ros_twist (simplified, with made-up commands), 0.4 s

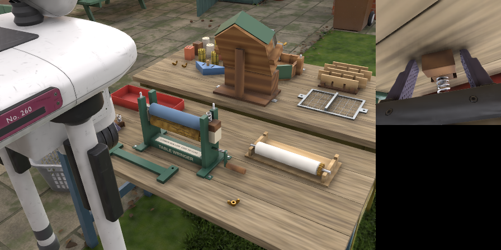R 710 450 797, 46 -20 -87, 39 92 0, 64. Base. Camera -219 -622 1636, 69 49 -53, 55 -83 -6

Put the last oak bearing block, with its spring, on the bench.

twist: {linear: {x: -0.033, y: -0.009, z: 0.065}, angular: {x: 0.00, y: 0.00, z: -0.01}}
gripper: {position: 0.064}
cmd_vel: {linear: {x: 0.000, y: 0.000}, angular: {z: 0.000}}
